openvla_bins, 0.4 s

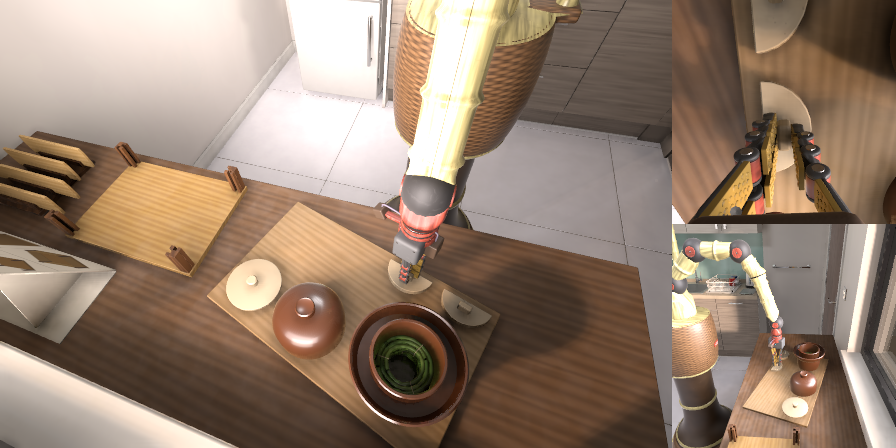R 160 108 748, 6 58 81, -60 68 -43, 14. Base. Camera 1536, -7 -57 -82

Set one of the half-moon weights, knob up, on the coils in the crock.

128 127 124 128 128 128 1 128 128 128
